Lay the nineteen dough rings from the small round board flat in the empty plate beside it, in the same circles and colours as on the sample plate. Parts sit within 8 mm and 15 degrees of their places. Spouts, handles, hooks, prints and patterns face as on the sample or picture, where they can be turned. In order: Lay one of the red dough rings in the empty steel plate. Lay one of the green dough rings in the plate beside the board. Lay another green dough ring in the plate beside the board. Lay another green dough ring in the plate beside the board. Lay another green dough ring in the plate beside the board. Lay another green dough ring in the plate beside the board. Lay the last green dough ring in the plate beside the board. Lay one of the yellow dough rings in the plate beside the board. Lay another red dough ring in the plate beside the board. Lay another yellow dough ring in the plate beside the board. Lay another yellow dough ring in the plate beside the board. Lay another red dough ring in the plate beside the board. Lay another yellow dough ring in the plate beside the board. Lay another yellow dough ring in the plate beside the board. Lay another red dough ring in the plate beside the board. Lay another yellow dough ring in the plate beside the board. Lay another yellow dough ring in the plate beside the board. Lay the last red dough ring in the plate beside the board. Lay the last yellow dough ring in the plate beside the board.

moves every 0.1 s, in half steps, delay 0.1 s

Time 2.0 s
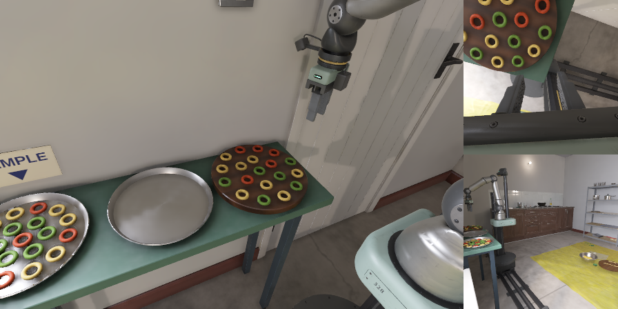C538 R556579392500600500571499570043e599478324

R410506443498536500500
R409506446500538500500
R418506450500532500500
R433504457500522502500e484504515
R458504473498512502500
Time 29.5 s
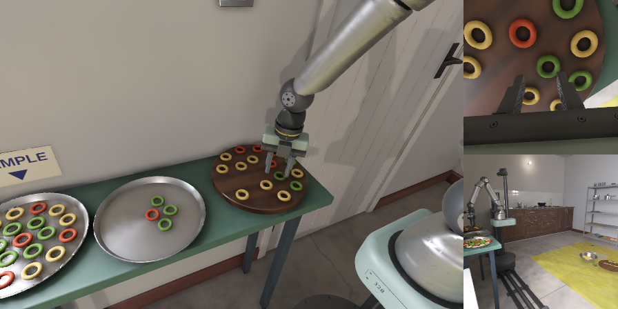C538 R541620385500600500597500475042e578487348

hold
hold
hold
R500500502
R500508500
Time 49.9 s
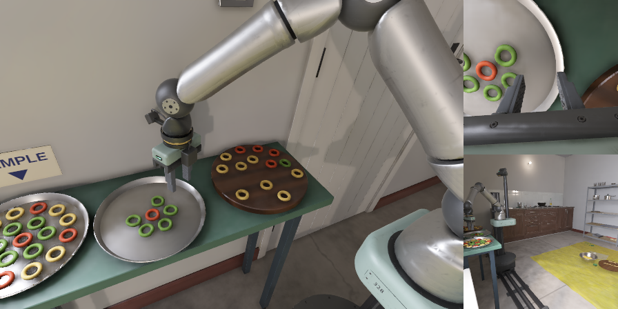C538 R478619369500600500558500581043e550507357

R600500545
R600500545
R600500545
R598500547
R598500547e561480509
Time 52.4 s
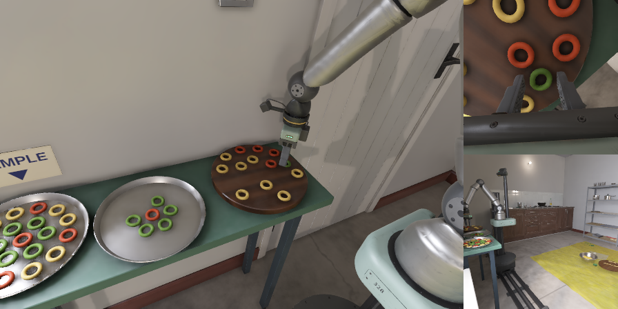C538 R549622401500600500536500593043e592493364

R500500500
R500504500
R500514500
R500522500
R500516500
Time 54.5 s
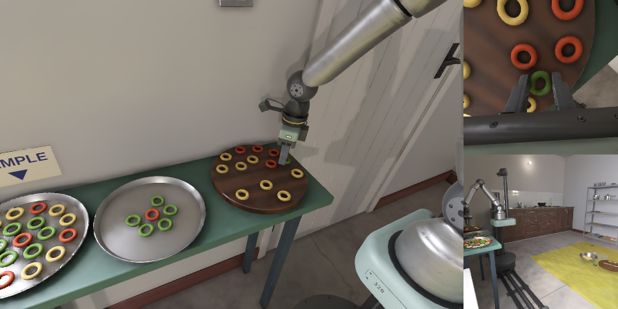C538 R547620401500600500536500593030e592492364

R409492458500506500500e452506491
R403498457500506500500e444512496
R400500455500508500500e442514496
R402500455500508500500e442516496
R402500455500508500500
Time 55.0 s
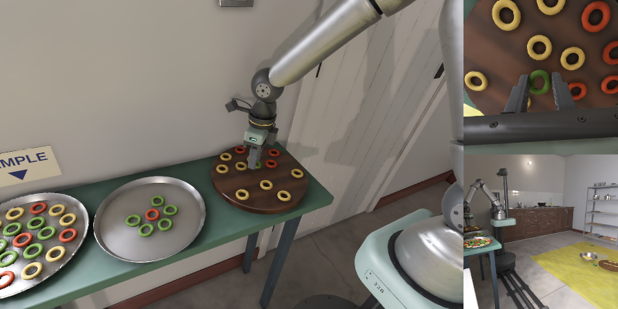C538 R522618389500600500542500591030e578494362

R402500455500508502500
R404500455500506502500
R403500457500506500500
R403500457500508500500e440532493
R402500455500508500500e442536492
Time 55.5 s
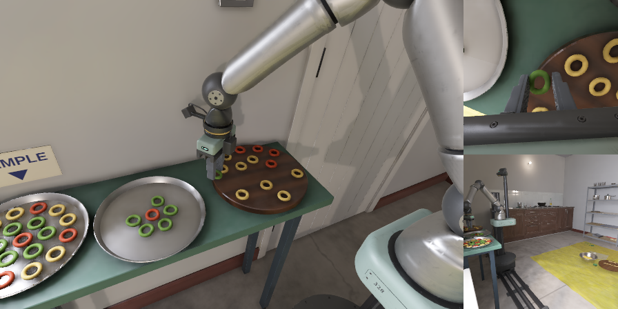C538 R494618377500600500548500588030e561501359

R402500455500508502500
R402502455500506502500
R405502457500506500500
R407508458500508500500
R409516460500508502500
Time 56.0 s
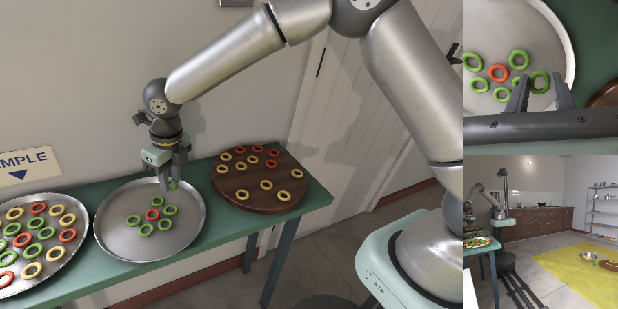C538 R465618364501600500555499584030e540515353

R429524468500506502500
R458530481500504502500
R482524491
R494512499
R500502500500500500500
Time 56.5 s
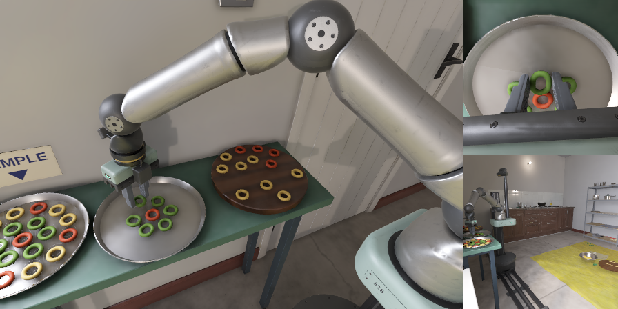C538 R452624357500600500558500581030e531523350

hold
R500500500
hold
R500508500
R500524500
R500528500e494516511
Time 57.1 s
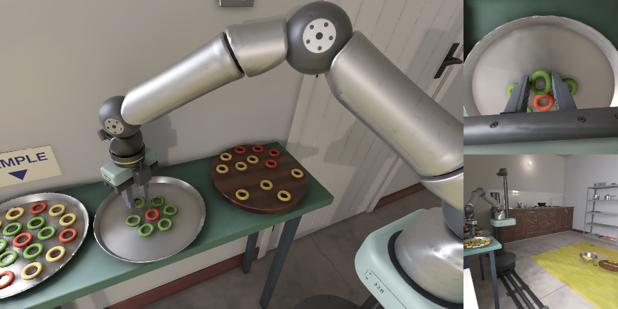C538 R452625357500600500558500581030e531524350

Re498510511
R500502502
R500500500
hold
hold
hold
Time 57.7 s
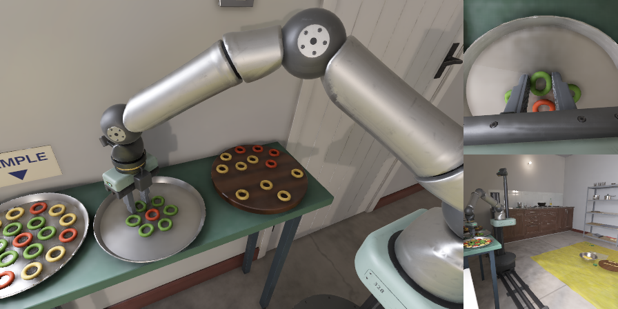C538 R451629358500600500558500581030e530526352

R500500500500500500507
hold
hold
hold
R500490500
R500474500
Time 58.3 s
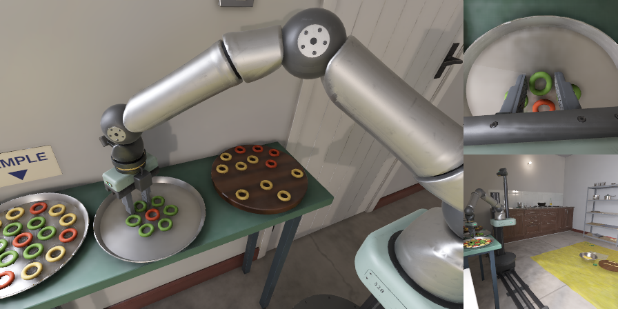C538 R452629358500600500558500581037e531526352

R517462503500502500500
R542458507500504500500
R567464510500506500500
R585478511500506500500
R596490513500508500500
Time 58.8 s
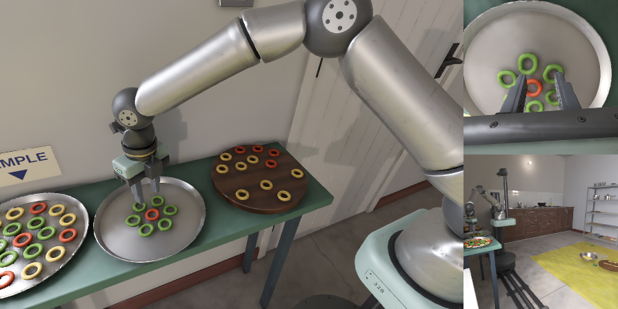C538 R460620359500600500560500580037e538516352

R600496514498508500500
R598500514498508498500
R598502513500506498500e558458504
R598502513500506498500
R598500514500508500500
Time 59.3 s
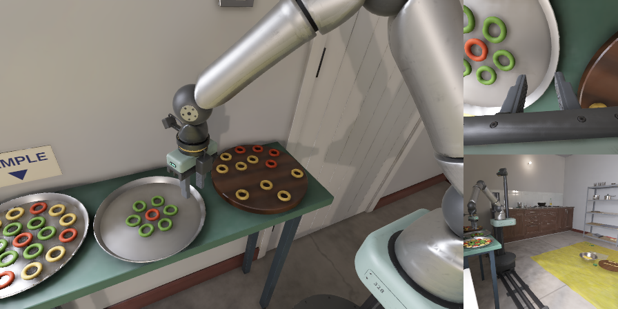C538 R490619362500600500566500575037e558498352

R596502513500508500500
R592504512500508498500
R573510511500506498500
R550514507500504500500
R527514505
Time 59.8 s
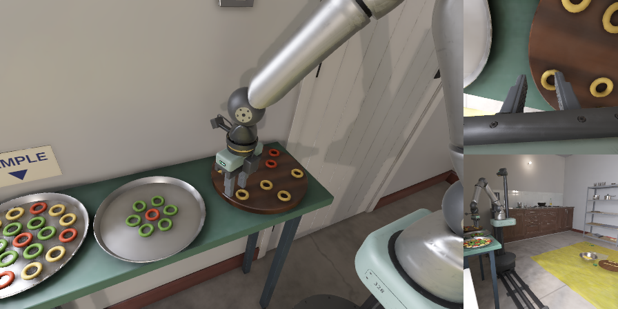C538 R512620366500600500571500571037e568492350

R511506502
hold
hold
hold
R500514500500500498506
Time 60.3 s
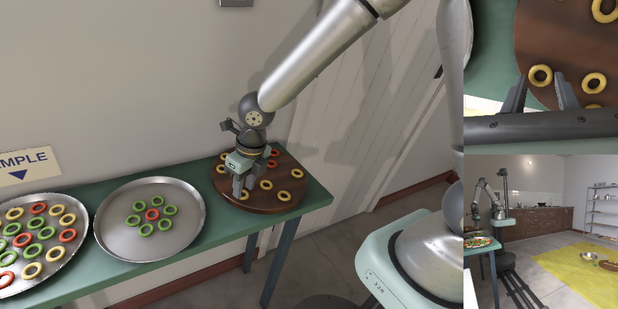C538 R516622366500600500571500570037e569492350

R500524500
R498516502
hold
R500500500
hold
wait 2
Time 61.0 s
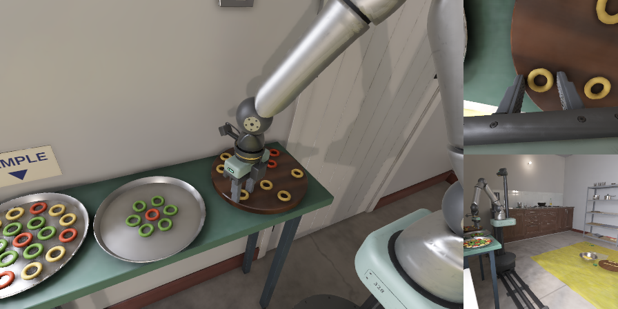C538 R516625366500600500571500570043e567493351

R500500500500500500487
hold
hold
hold
R498492500
R496476499
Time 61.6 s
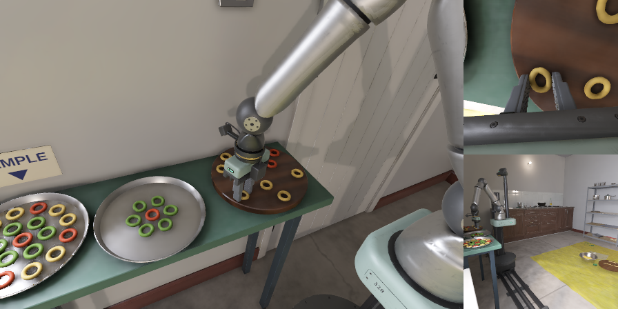C538 R516625366500600500571500570030e567493351

R477468498e511494496
R448472493
R425482491
R410490488
R404498489
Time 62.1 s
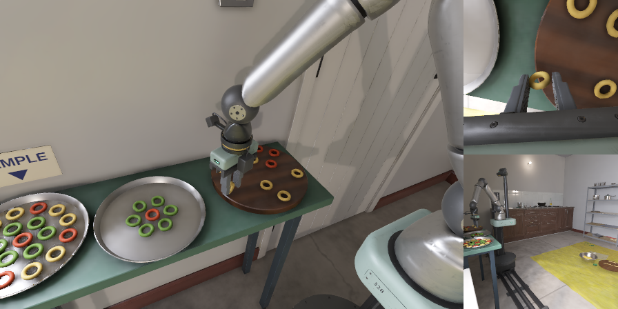C538 R503618365500600500571500570030e562495351

R402500489
R402500489e445540508
R404500489e444544506
R404500489e443546500
R402500487500500502500e442550496
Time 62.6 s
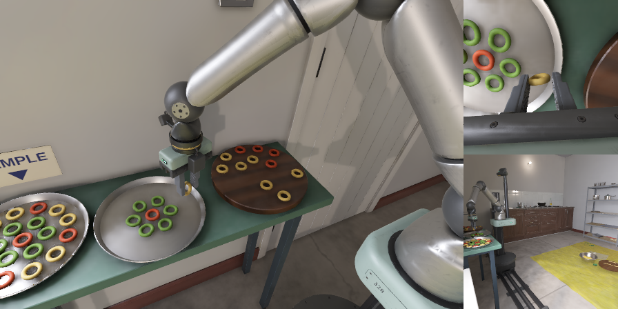C538 R478618362501600500571500570030e550505352

R402502489e442556494
R404504489e441562490
R407508491e441568488
R411516492e441574487
R431524492e451566489
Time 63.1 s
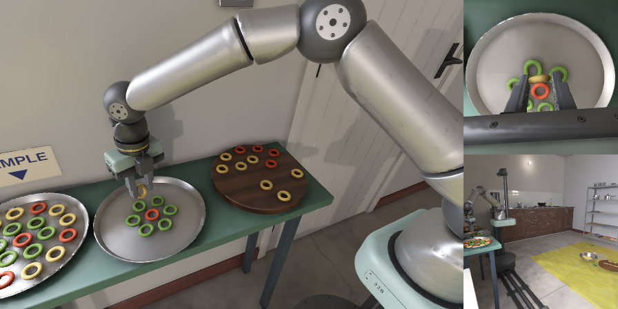C538 R449619359501600500571500570030e529526349

R460530495
R482524499
R494512499
hold
hold
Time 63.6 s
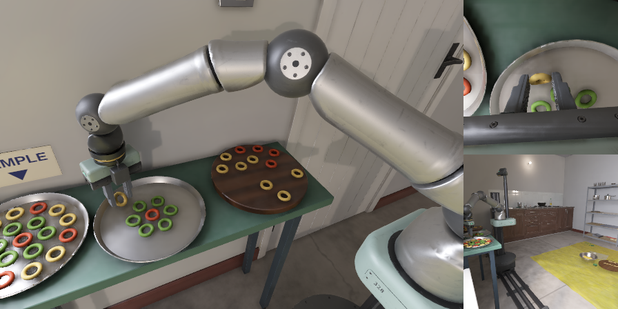C538 R441625358500600500571500570030e525533348

hold
R500516502
R500530502
R500524500
hold
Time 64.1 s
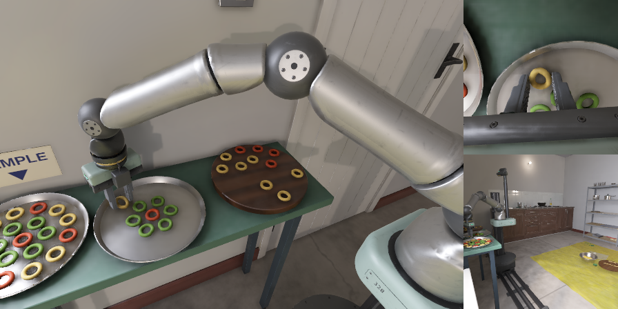C538 R441629358500600500571500570030e524535349

hold
hold
R500500500500500500513
hold
hold
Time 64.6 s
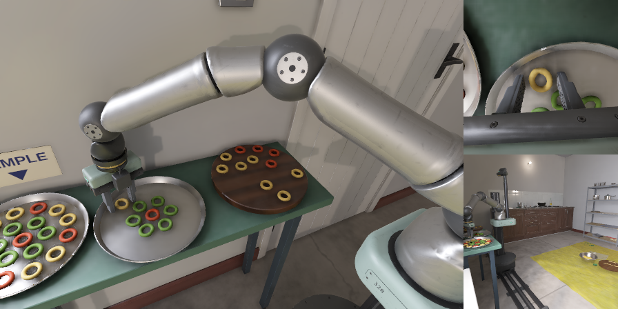C538 R441629358500600500571500570043e524535348

hold
R500490500
R500474500
R518460507500506500500
R544456520500518500500
R571464532500528500500
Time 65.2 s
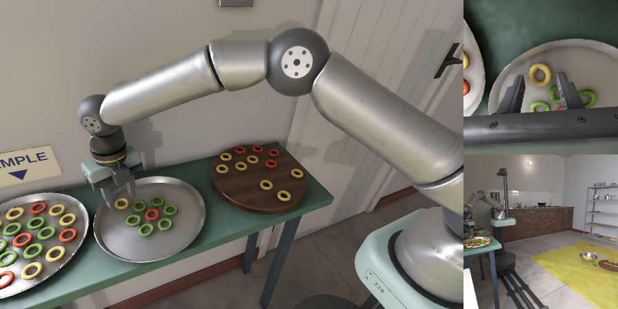C538 R443624358500600500573500569043e526531348

R588480537500534500500
R597492541500536500500e562434519
R599498543500538498500
R599500543500538498500
R597500541500536500500
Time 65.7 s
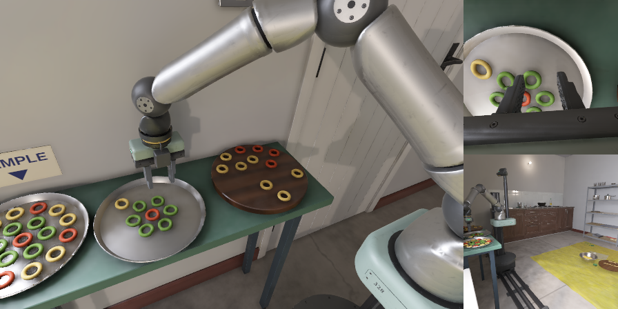C538 R467619369500600500591500542043e542512352

R597500543500536500500
R597500543500536498500
R599500541500536498500e552466509
R599500541500538500500
R599500543500538500500
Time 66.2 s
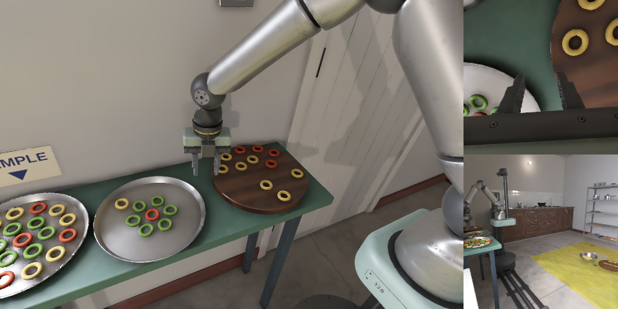C538 R494619380500600500600500508043e557500353

R597500541500536500500
R597500543500536500500
R597500543500536498500
R597502541500536498500
R590504538500536500500e540490509
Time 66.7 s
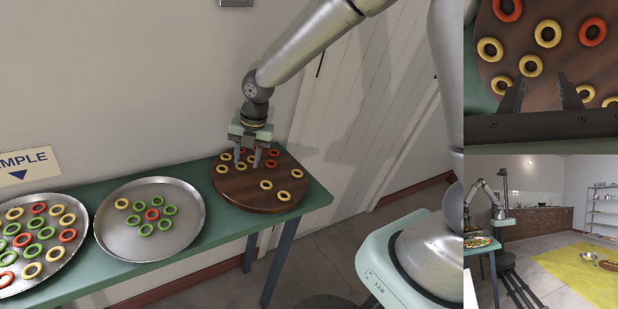C538 R524619393500600500595500469043e571492354

R575510531500532500500
R551514523500524500500
R528514511500514498500
hold
R502502502500500500500
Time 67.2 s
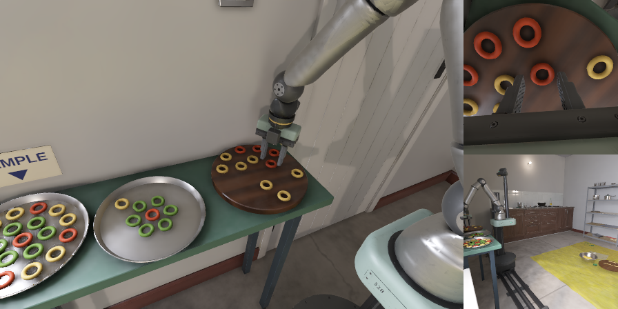C538 R539622399500600500586500448043e576492356

hold
hold
R500512498
R500522498
R500516498
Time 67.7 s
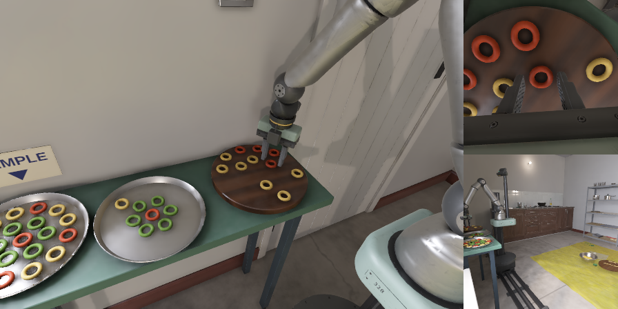C538 R539623399500600500586500449043e575493357

hold
hold
hold
R500500500500500500487
hold
hold
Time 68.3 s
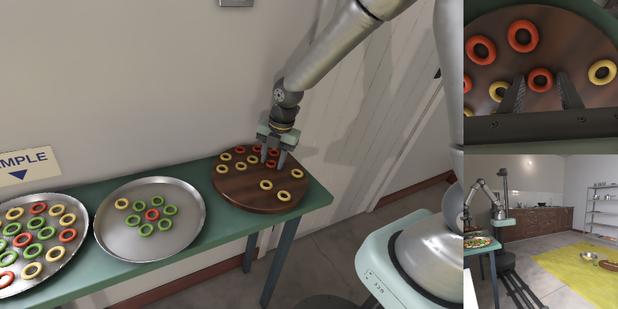C538 R539625399500600500586500449032e574493358

hold
R498492498
R495476497
R480468489500502500500
R451472475500504500500
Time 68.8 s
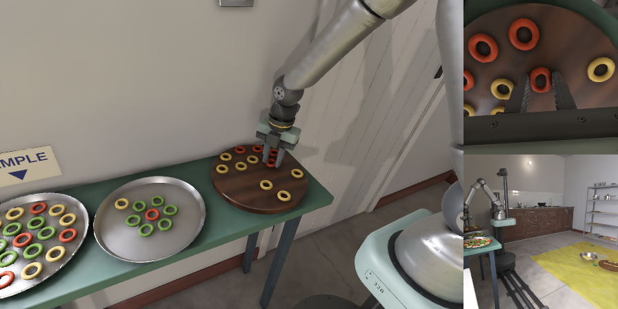C538 R539622399500600500586500449030e575492356

R426482463500506500500
R414490455500508500500
R412496453500508500500e461510485
R410500453500508500500
R410500453500510500500
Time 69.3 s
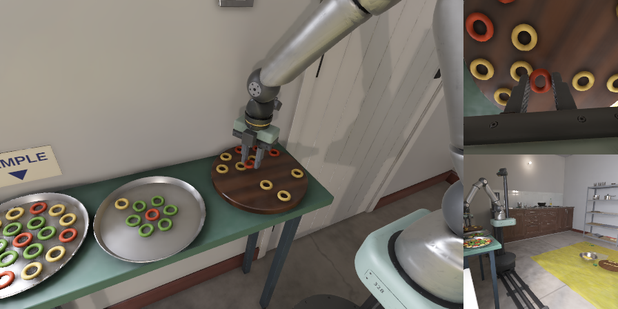C538 R517618387500600500582500443030e565493349

R410500452500510500500
R410500452500508502500
R412500453498508502500
R410500453500510500500e455526486
R410500453500510500500
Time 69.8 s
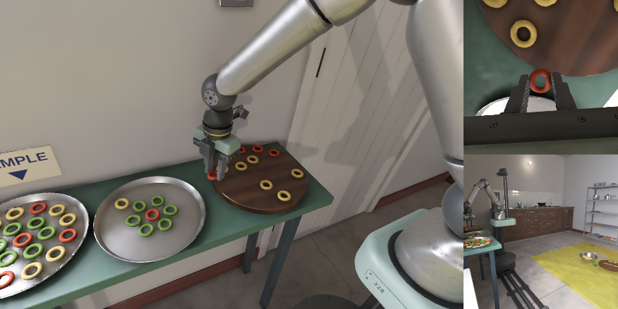C538 R495618376500600500577500437030e554498344

R410500453500508500500
R410500452500508502500
R410502453500508502500
R412500453500508500500
R412500451500508500500
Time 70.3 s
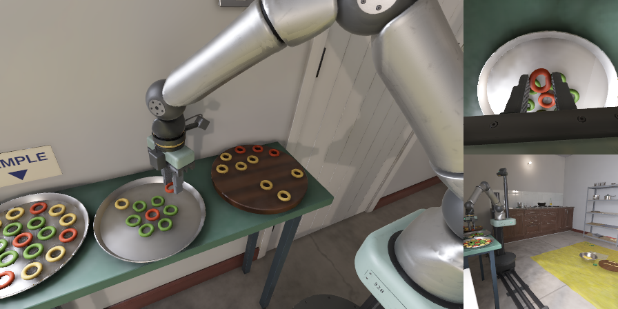C538 R467618361500600500571500430030e537510337

R410504452500510502500e452550482
R412508455500510502500
R419516460500508500500
R437524465500506500500
R462530481500506502500
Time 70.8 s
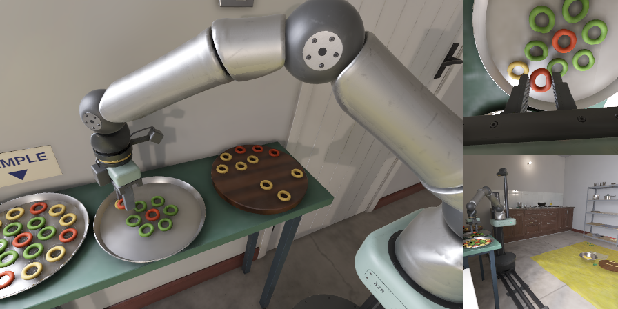C538 R445620350501600500565500424030e525523333

R484524493
R495512497
hold
hold
hold
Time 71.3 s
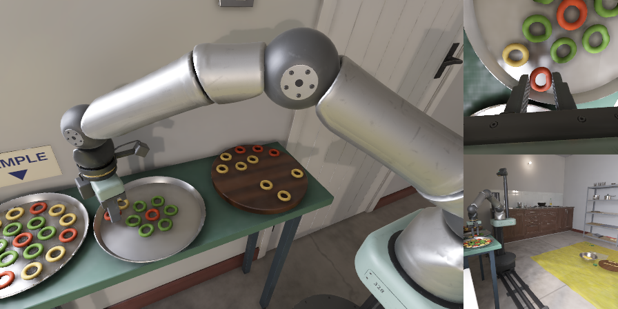C538 R440625347500600500563500423030e521529331

R500516502
R500530502
R500524500
hold
hold
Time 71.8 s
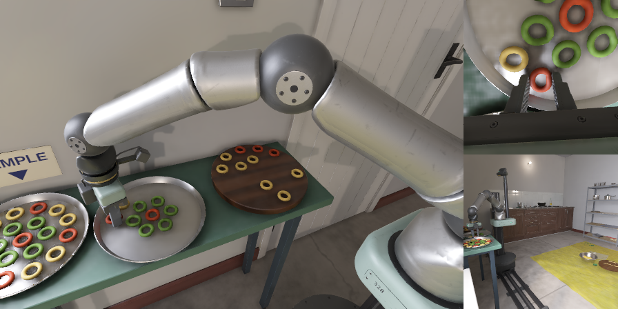C538 R440629347500600500563500423030e520531331

hold
R500500500500500500507
hold
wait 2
R500492500
R500476502
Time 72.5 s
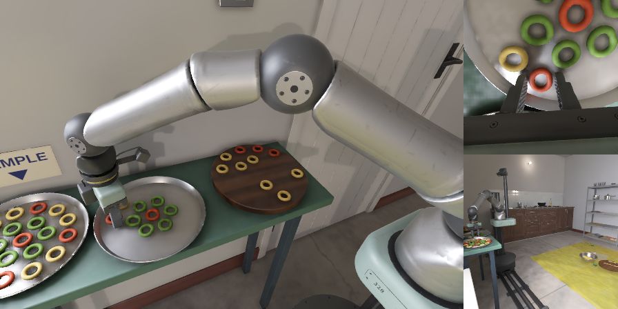C538 R440629347500600500563500423037e520531331

R514462510500496500500
R535456524500492500500
R556462541500486500500
R572478550500482498500
R580492557500482498500e550448538
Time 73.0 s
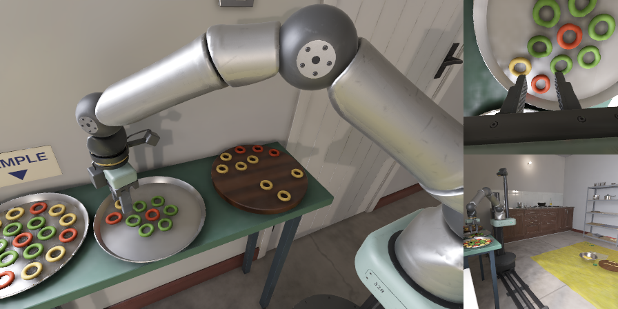C538 R447620352499600501568501427037e527521333

R582498558500482500500
R582498558500480500500
R579500555500480500500
R580500557500482498500
R582500558500482498500
